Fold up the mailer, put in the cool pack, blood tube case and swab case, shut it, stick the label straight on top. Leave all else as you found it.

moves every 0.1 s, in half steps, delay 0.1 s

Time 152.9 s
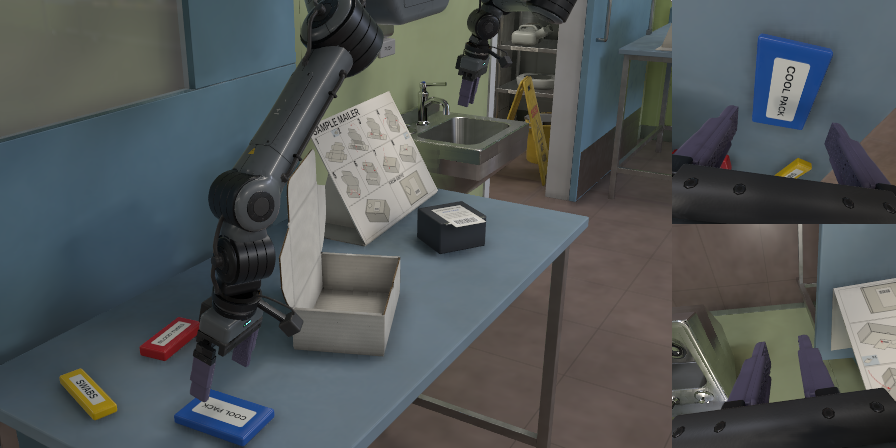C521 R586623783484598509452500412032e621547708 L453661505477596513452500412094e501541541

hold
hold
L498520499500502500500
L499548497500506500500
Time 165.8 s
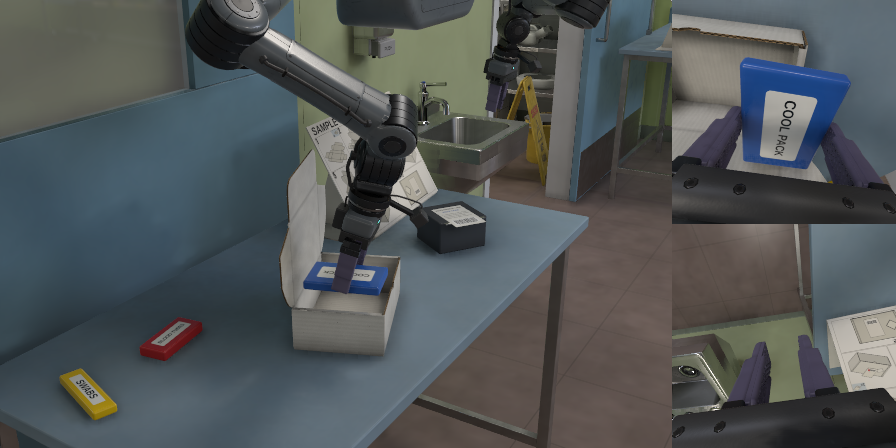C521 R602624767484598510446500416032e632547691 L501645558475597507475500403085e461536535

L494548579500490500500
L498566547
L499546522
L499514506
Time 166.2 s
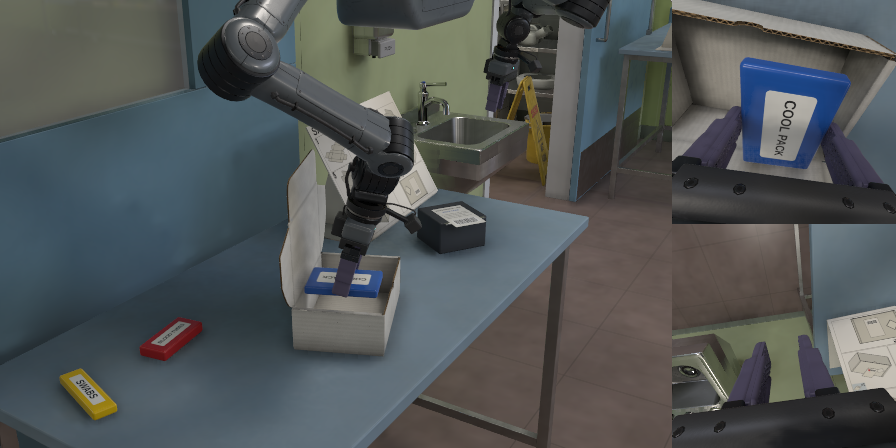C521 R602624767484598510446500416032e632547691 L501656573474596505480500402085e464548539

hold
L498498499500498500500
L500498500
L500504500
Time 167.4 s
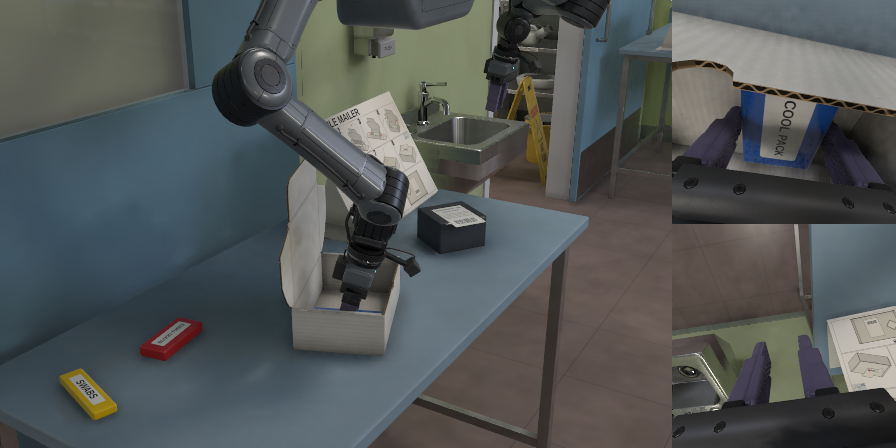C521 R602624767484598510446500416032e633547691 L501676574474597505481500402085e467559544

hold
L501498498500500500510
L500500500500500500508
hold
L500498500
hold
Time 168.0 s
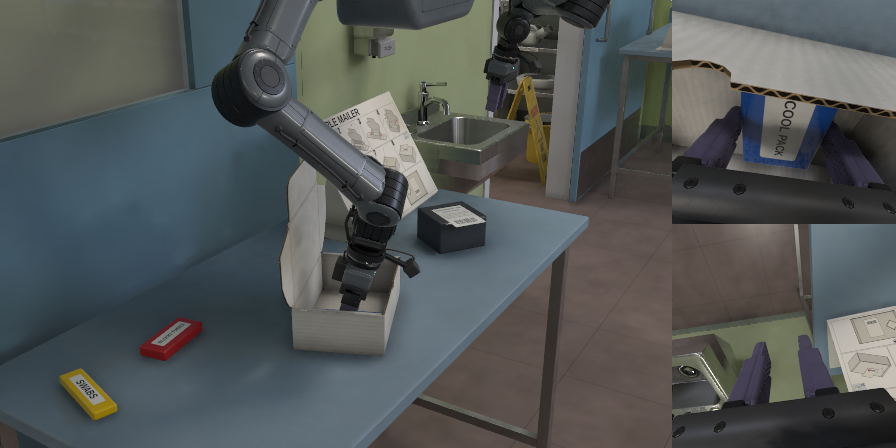C521 R602624767484598510446500416032e633547691 L500676573474597505481500402090e467560545

hold
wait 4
L499500502
hold
hold
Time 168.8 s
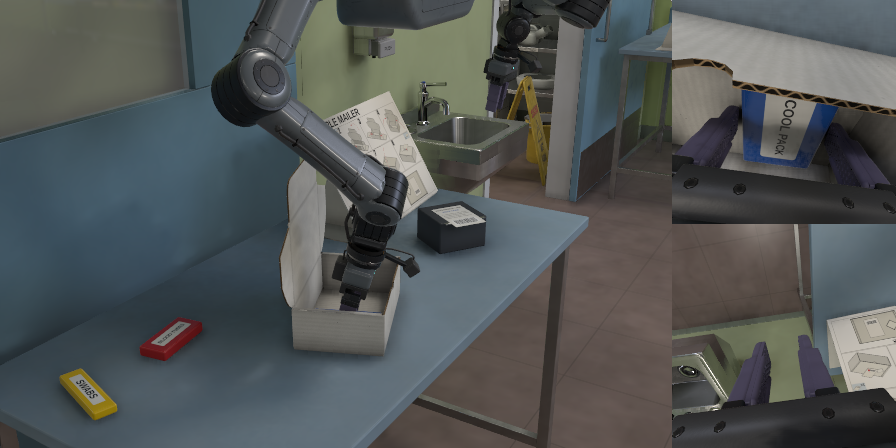C521 R602624767484598510446500416032e633547691 L500676574474597505481500402093e467560545

hold
L500456500500500500492
L500410500
L500394496
L498398495500502500500
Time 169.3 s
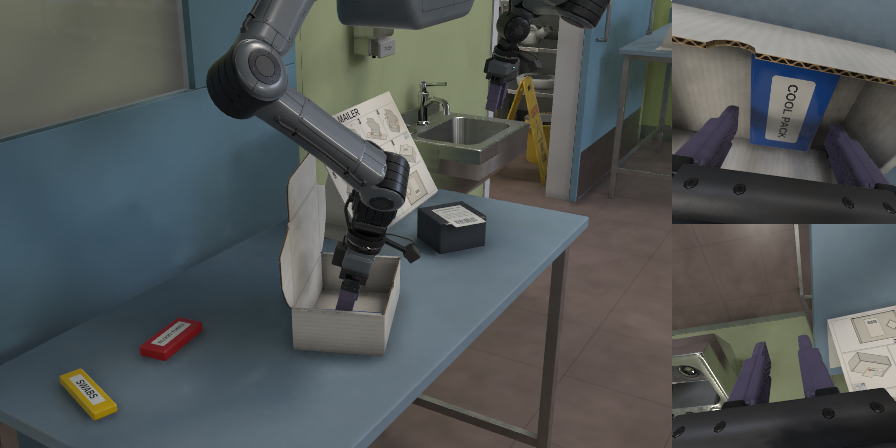C521 R602624767484598510446500416032e633547691 L501666574475597505481500402093e465554542

L497420468502512501500
L497446435501524503500
L497470411503532503500
L497490402504534502500
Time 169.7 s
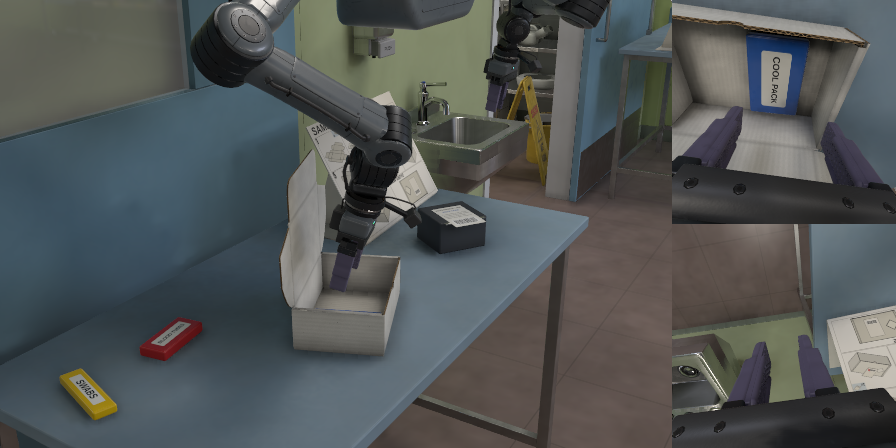C521 R602624767484598510446500416032e633547691 L500649566475597507472500404085e461541537

L494500398502536501500
L492500397502538501500
L478500404502540501500
L458500410502540501500
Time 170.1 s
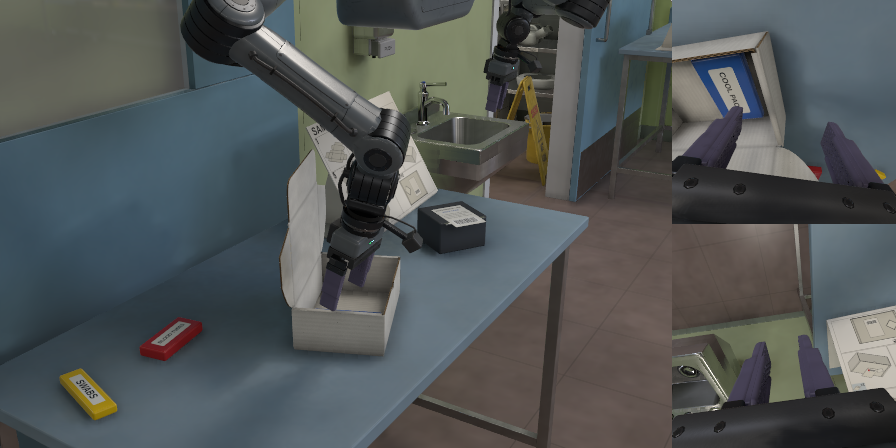C521 R602624767484598510446500416032e633547691 L499648544478596516447502415085e459533535

L436498424502540501500
L419498441504540502500
L407500457504540502500
L403500471502538501500
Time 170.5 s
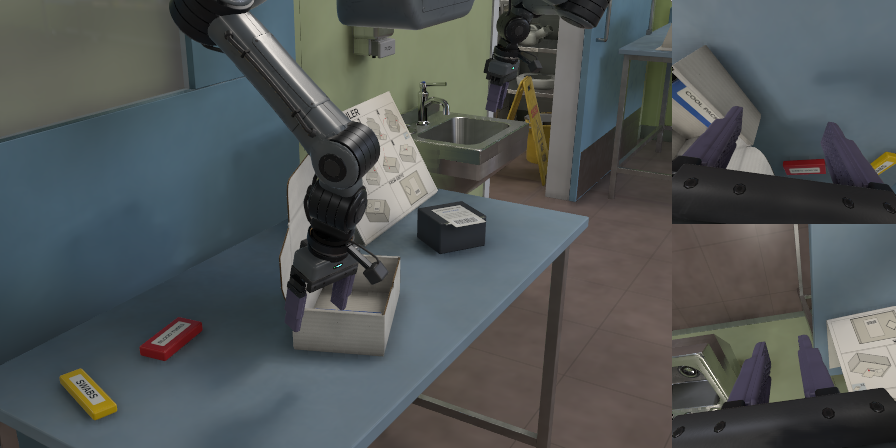C521 R602624767484598510446500416032e633547691 L486647527483595525423503436085e456526535

L400500487501538503500
L399500504501540503500
L403500528502542501500
L411498549502542501500
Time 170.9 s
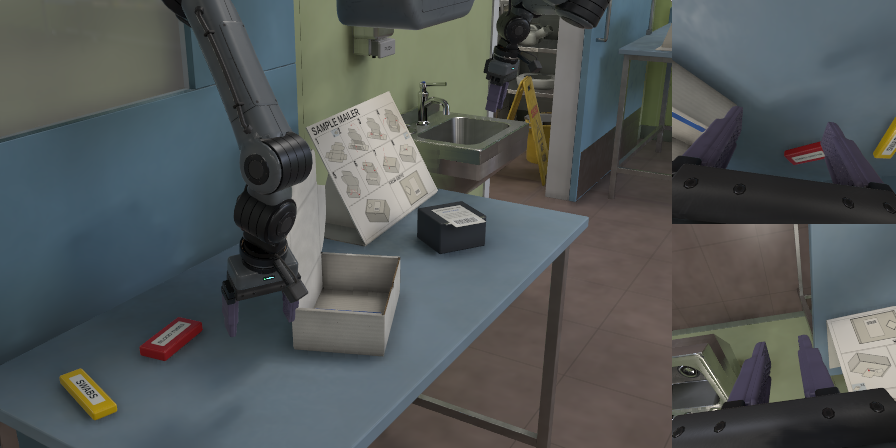C521 R602624767484598510446500416032e633547691 L464647524490595530407502462085e451517536

L423500566502538501500
L430500576502536501500
L434500580502536501500e499474502
L435498583502536501500
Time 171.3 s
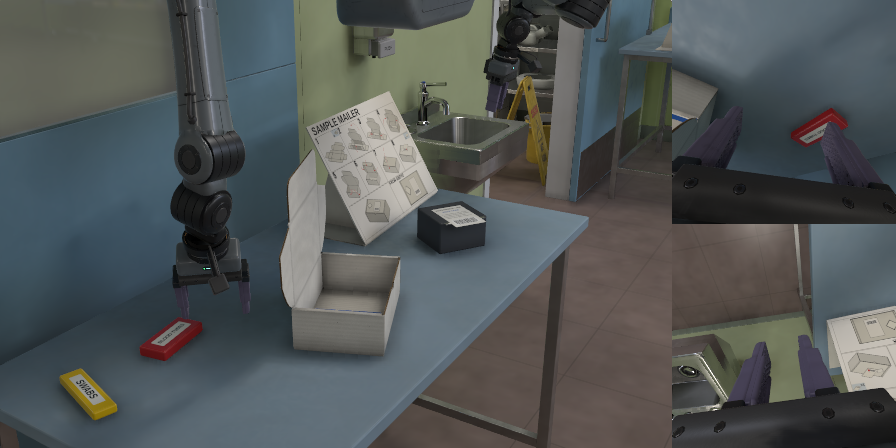C521 R602624767484598510446500416032e633547691 L447647537499594534400502491085e448508538

L435500583502536501500
L437502579502536501500
L438510577502534501500
L443524571500532500500
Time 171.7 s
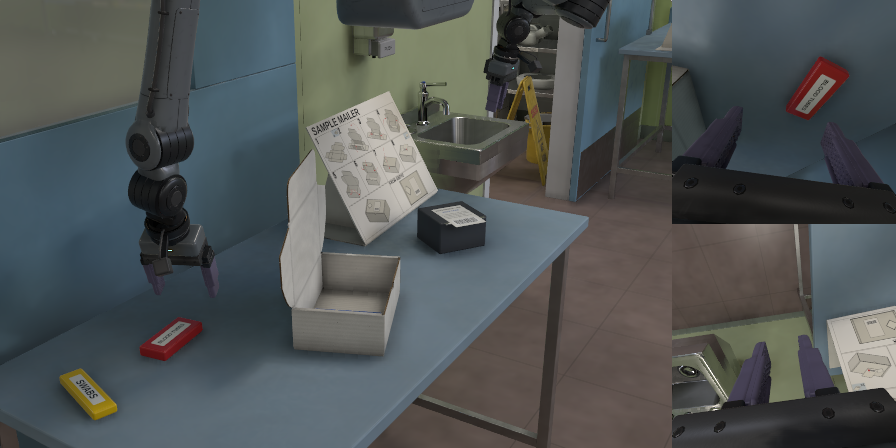C521 R602624767484598510446500416032e632547691 L432647555507594534402500519085e447507539

L463558547500520500500
L485582522501508498500
L500558504
L500520500
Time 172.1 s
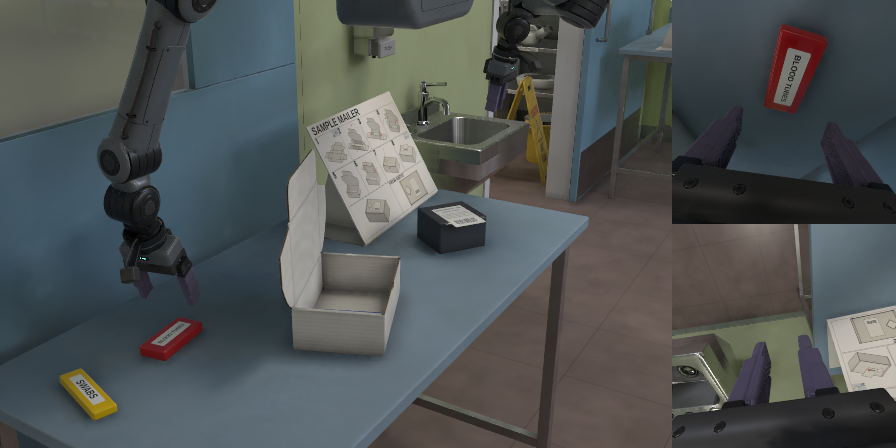C521 R602624767484598510446500416032e632547691 L424659566513593534406501535085e445523541

L499500497499500502500
L501500498
hold
L499504497500502500500
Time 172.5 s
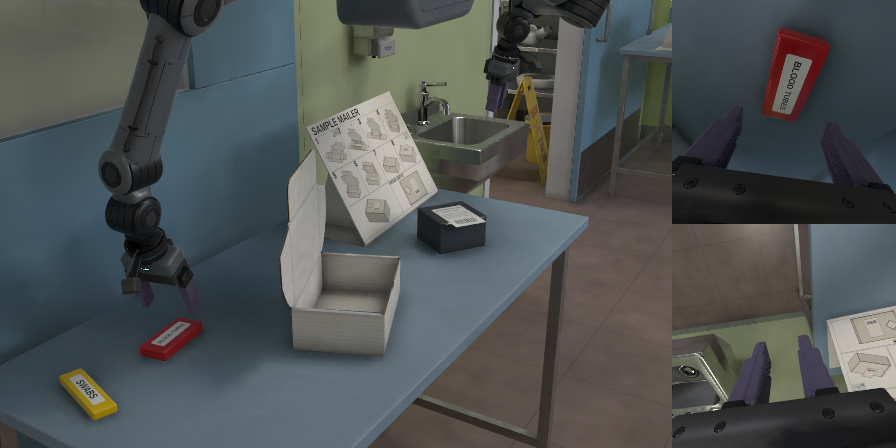C521 R602624767484598510446500416032e632547691 L424661566513593534406500535085e445525541

L496528489500508500500
L492554483500512500500
L496562489500508500500
L497554497
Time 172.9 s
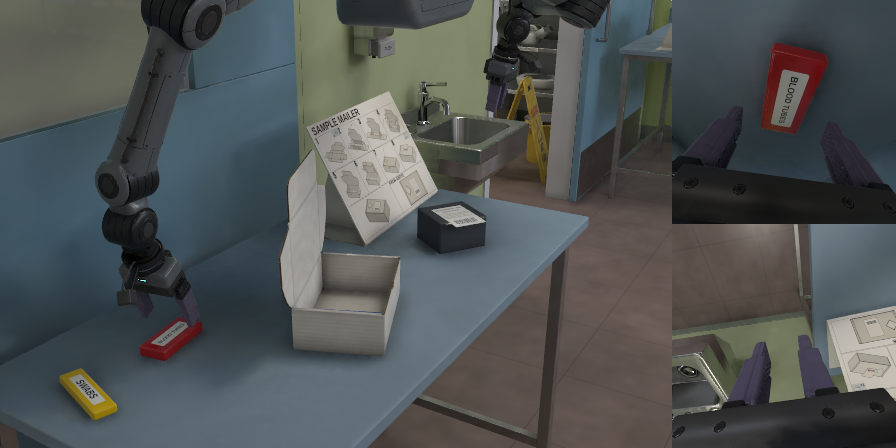C521 R602624767484598510446500416032e632547691 L423667564515593533408500540085e445532543

L498538499
L500522500
L501510498
hold
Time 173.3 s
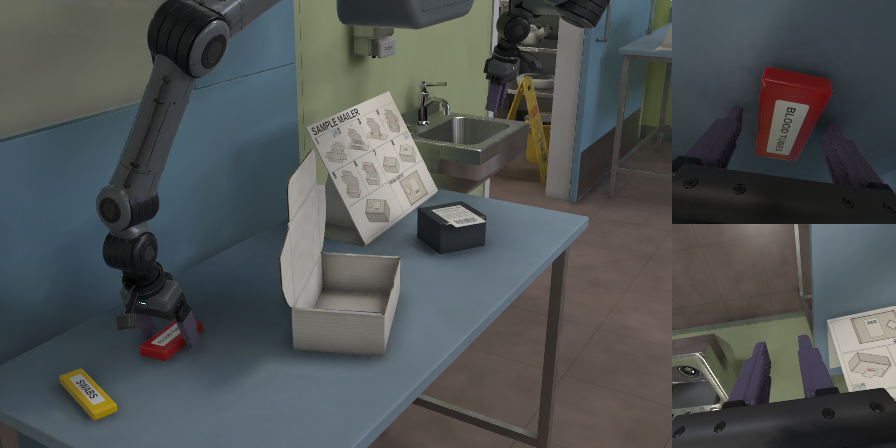C521 R602624767484598510446500416032e632547691 L422676564515593533409500541085e445541546

L498500499
hold
L500500500500502500495
hold
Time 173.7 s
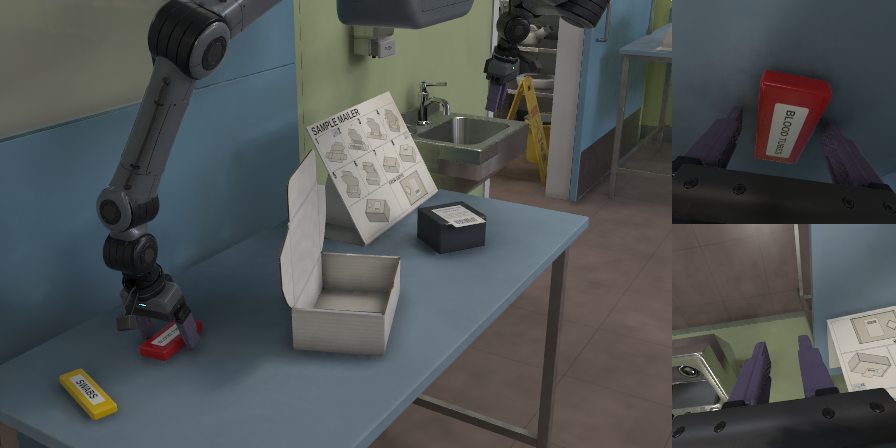C521 R602624767484598510446500416032e632547691 L422677563515593533409500541085e445541546

hold
hold
hold
L500500500500500500495
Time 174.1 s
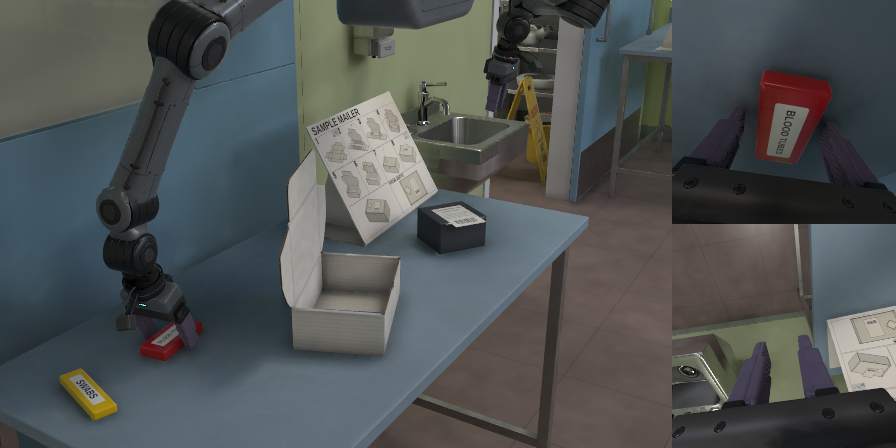C521 R602624767484598510446500416032e632547691 L422677563515593533409500542080e445541546

hold
L500500500500500500495
hold
L500500500500500500495
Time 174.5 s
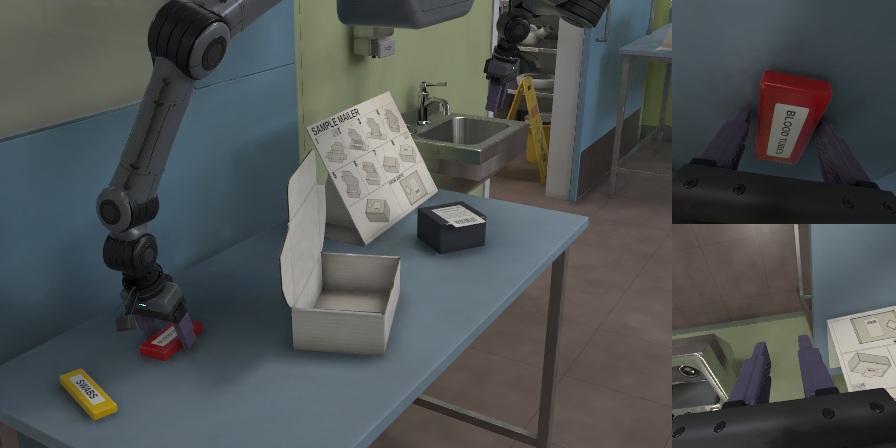C521 R602624767484598510446500416032e632547691 L422677563515593533409500542070e445541546

hold
L500500500500500500495
hold
L500500500500498500495
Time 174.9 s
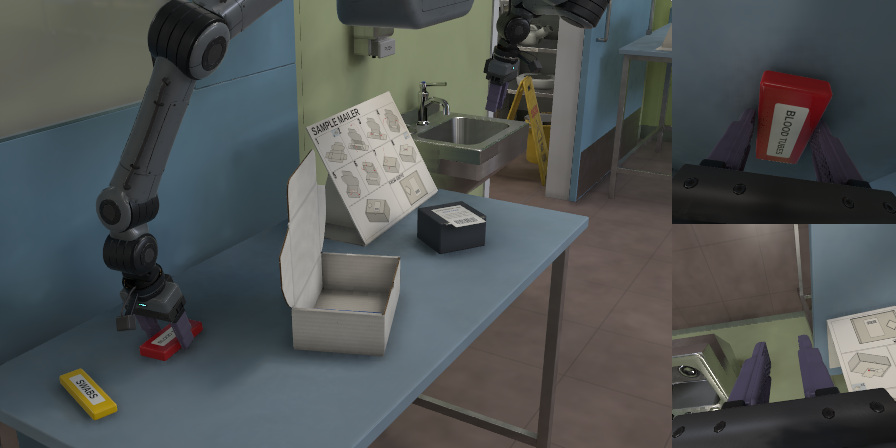C521 R602624767484598510446500416032e632547691 L422677563515593533409500542060e445541546

hold
L500500500500500500495
hold
L500500500500500500495
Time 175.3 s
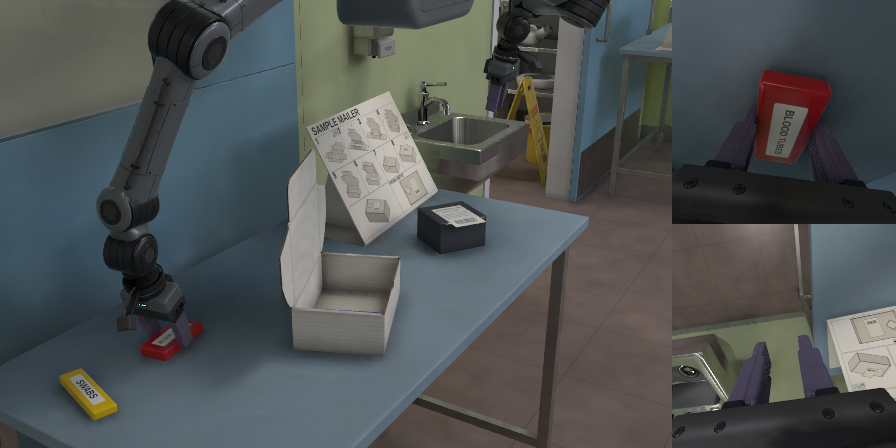C521 R602624767484598510446500416032e632547691 L422677563515593533409500541055e445541546

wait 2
L500454500
L500410500
L498390490
L506396487501496498500
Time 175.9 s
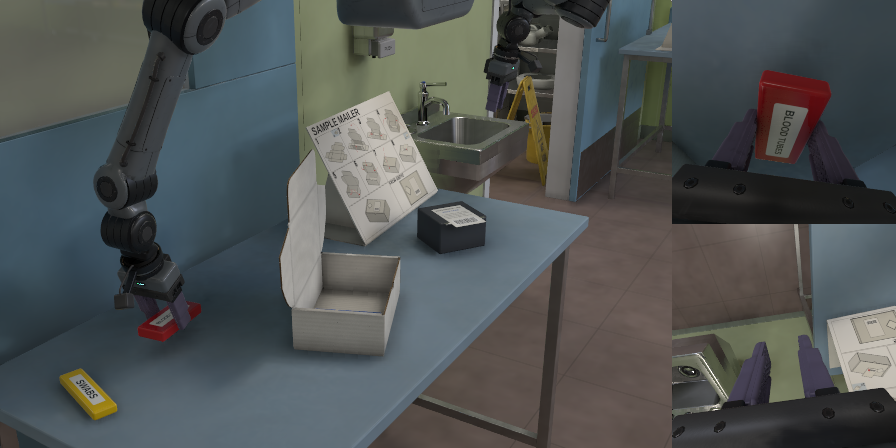C521 R602624767484598510446500416032e632547691 L422664563514594532409500541055e445531543

L525418465501488498500
L540444437502480501500
L549470419502476501500
L552490412501474498500
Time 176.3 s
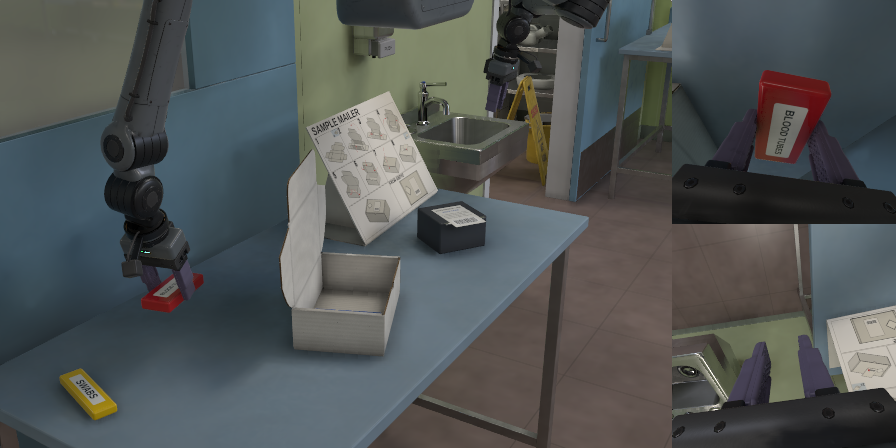C521 R602624767484598510446500416032e632547691 L428648553511594534405500531055e446511539

L553500410500472500500
L554500408500472500500
L554500408500472500500
L551500409499472502500
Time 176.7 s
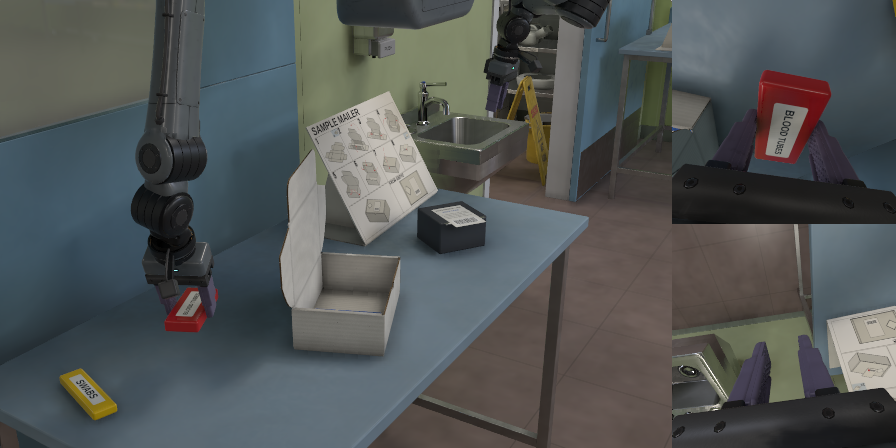C521 R602624767484598510446500416032e632547691 L440648533504593535401501510055e448510538

L553500410499472502500
L555500411500470500500
L565500422500468500500
L579500439501468503500
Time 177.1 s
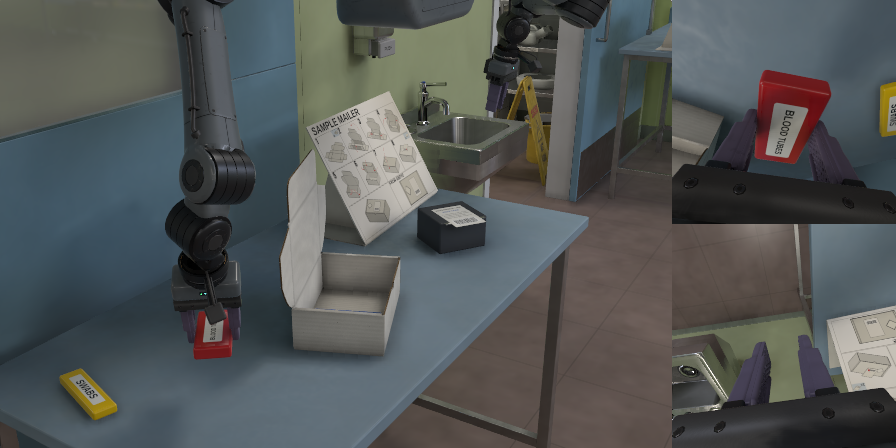C521 R602624767484598510446500416032e632547691 L452647513496594535401501488055e451520537

L590500467501466503500
L599500491502466501500
L599500510500468500500
L599500528500470500500e521520497
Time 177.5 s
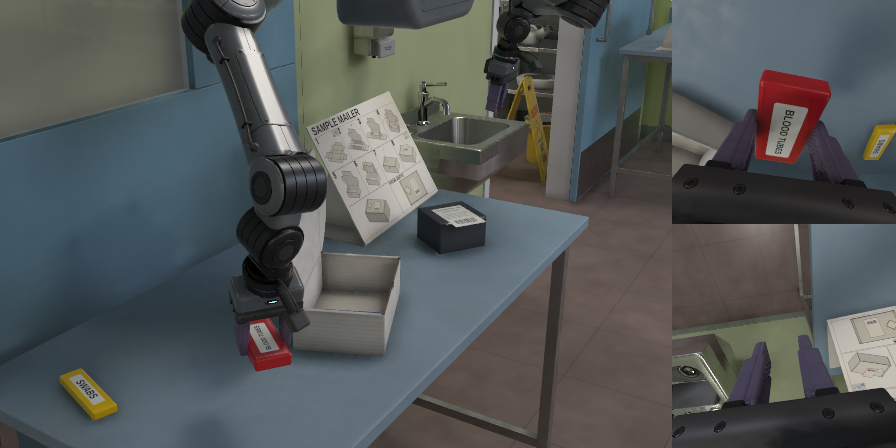C521 R602624767484598510446500416032e632547691 L473647507487593534407500463055e460532534

L593500543500470500500
L583502558500470500500
L568500571500470500500
L550500587500468500500
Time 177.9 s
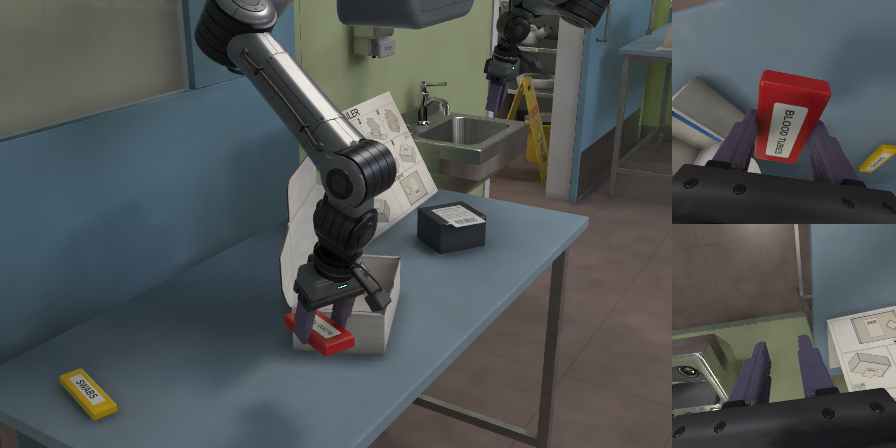C521 R602624767484598510446500416032e632547691 L492647518480594529418500442055e464535534

L532500597500470500500
L519500601502472501500
L512500603502472501500
L511500604501472498500
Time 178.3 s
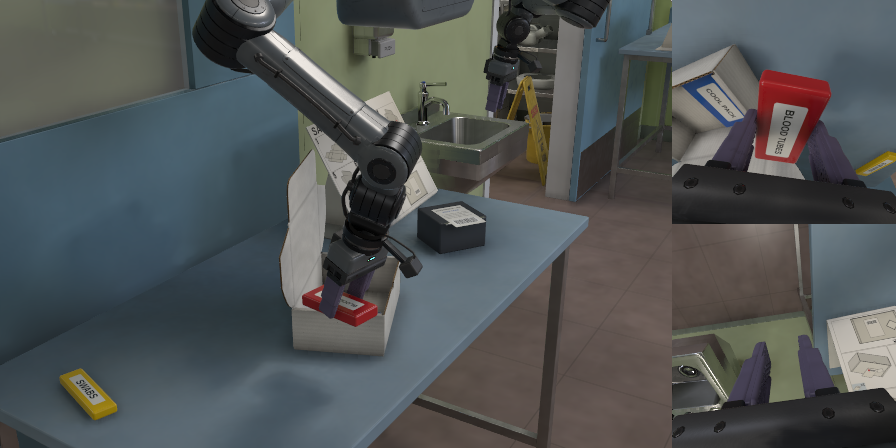C521 R602624767484598510446500416032e632547691 L499647539473593523434500425055e463535534

L509500605501472498500
L509500604502472501500e512536508
L512500603502472501500e525544507
L512500603502474501500e541540501
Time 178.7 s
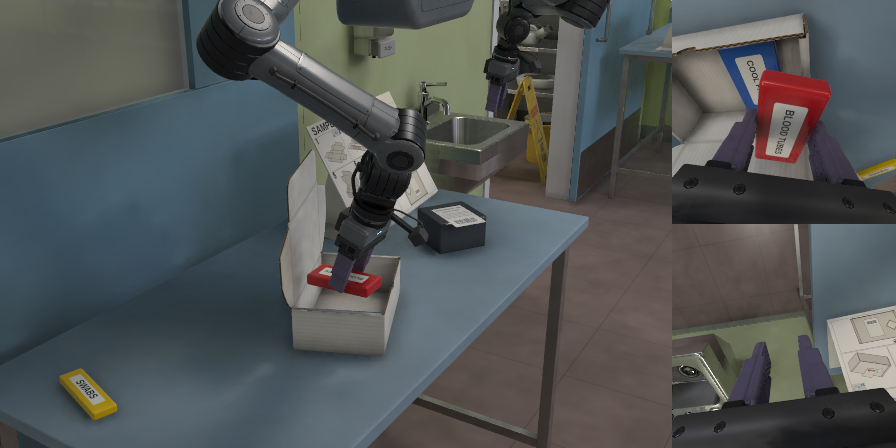C521 R602624767484598510446500416032e632547691 L501647562469593517452500412055e465539535

L512498603500474500500e558536498
L512500603500472500500e572542500
L511508600500472500500e588546505
L511522591500476500500e601546511
